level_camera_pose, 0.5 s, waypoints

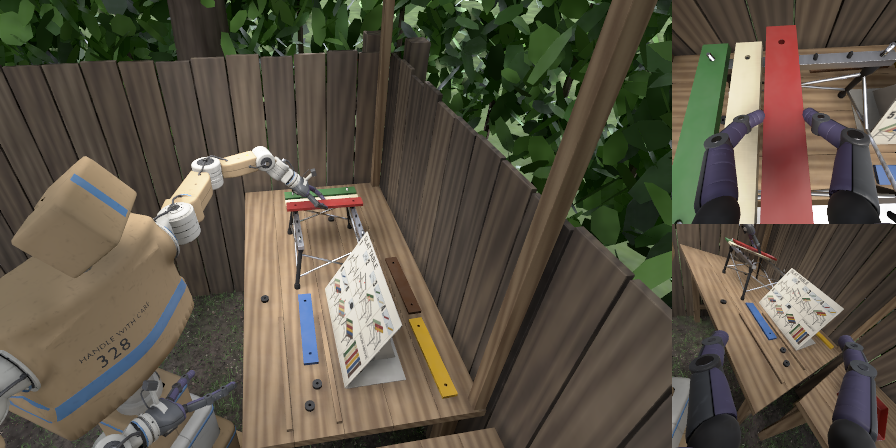R -283 859 546, 55 22 81, 81 -39 -45, 126, tips 0 -74 146, 0 74 147. L -41 904 1352, 70 70 12, 16 1 -99, 42, tips 0 29 146, 0 -30 146. Base. Camera 1151, 1 60 80, 100 -1 0
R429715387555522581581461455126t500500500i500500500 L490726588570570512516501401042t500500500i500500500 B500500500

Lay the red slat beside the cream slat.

L489729588571570512516501401027t500485496i500520494
